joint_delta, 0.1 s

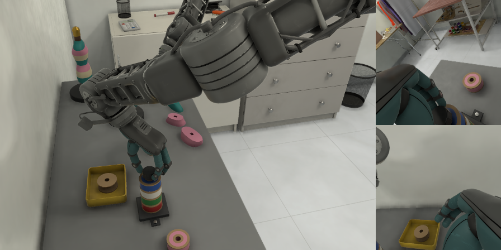R joints -7 63 -48 126 -16 -33 118, 364 -155 201, 16 63 -76, 97 -24 0, 68, tips 15 5 125, 24 88 125, 6 88 125, -10 40 66. L joints 63 4 -105 60 89 -97 -157, 417 49 135, 0 -1 -100, 79 -61 0, 27, tips 15 -24 124, 24 -65 125, 7 -68 125, -10 -44 55. Torso joints 577. Base. Camera 517 650 702, -26 -77 -58, -95 31 0

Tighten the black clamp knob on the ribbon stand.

R500500500500500500500501t500500500i500501500m500501500r500500500 L499513510497532520558511t500507500i499491500m500492500r500501502 B500500500
